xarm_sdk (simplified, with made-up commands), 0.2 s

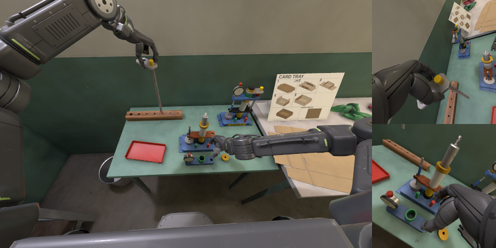R 418 -148 146, -4 27 -96, 100 2 -4, 61, tips 13 3 105, 18 77 106, 4 76 106, -10 73 102, -23 76 92. L 624 112 470, -1 0 -100, -70 72 0, 35, tips 13 -14 104, 19 -62 105, 4 -61 105, -8 -36 47, -18 -35 43. Base. Head -3 50. Camera 132 -4 689, 64 -3 -77, -5 -100 0
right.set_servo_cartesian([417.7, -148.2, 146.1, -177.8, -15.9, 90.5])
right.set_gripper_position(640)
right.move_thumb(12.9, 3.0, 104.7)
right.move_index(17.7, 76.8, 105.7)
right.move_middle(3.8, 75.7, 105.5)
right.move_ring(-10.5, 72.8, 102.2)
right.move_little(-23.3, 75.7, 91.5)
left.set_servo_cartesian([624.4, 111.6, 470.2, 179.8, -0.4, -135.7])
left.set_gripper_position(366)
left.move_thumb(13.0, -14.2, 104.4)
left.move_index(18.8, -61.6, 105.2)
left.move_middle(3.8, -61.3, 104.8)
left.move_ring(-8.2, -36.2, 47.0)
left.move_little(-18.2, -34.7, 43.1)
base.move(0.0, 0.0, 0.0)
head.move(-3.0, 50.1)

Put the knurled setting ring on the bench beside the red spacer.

right.set_servo_cartesian([417.5, -148.2, 146.2, -177.9, -15.9, 90.5])
right.set_gripper_position(850)
right.move_thumb(12.9, -9.4, 103.7)
right.move_index(19.7, 86.6, 105.2)
right.move_middle(4.8, 87.4, 105.5)
right.move_ring(-9.0, 37.0, 72.8)
right.move_little(-18.2, 38.3, 77.8)
left.set_servo_cartesian([624.1, 111.5, 471.6, 179.8, -0.4, -135.7])
left.set_gripper_position(209)
left.move_thumb(16.6, -52.4, 89.4)
left.move_index(17.8, -42.4, 99.7)
left.move_middle(4.3, -42.2, 96.9)
left.move_ring(-8.3, -35.6, 46.6)
left.move_little(-17.9, -34.7, 43.1)
base.move(0.0, -0.1, 0.0)
head.move(-2.9, 50.1)
